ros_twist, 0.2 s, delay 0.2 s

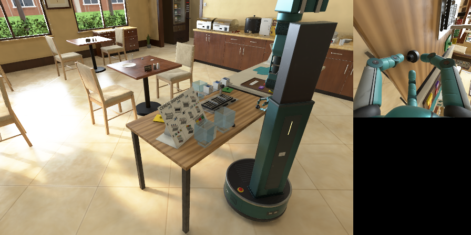R 317 -104 783, 68 30 -67, 73 -29 62, 44, tips 0 -30 152, 26 15 153, -26 15 153. Base. Camera -1120 879 1613, 85 -14 -51, -18 -98 -2

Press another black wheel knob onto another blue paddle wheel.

twist: {linear: {x: 0.028, y: 0.001, z: 0.017}, angular: {x: -0.63, y: 0.47, z: 0.93}}
gripper: {position: 0.044}
thumb: {thumb_x: 0.000, thumb_y: 0.000, thumb_z: 0.000}
index: {index_x: 0.000, index_y: 0.000, index_z: 0.000}
middle: {middle_x: 0.000, middle_y: 0.000, middle_z: 0.000}
cmd_vel: {linear: {x: 0.000, y: 0.000}, angular: {z: 0.00}}
